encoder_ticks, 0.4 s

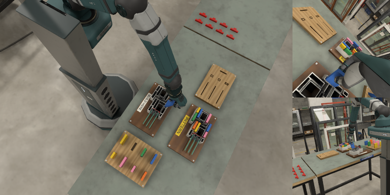R joints 97 56 94 12 -7, 9 -545 976, -3 33 -94, -1 -94 -33, 6, tips 15 34 124, 21 55 125, 4 55 125. Torso joints 862. Base. Camera -353 -582 1960, 29 16 -94, 53 -85 2
3146,2690,3120,2181,1970,6,15,34,124,21,55,125,4,55,125,862,0,0,2048

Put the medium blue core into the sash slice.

3145,2694,3118,2178,1971,0,15,46,120,20,47,122,4,52,124,862,0,0,2048
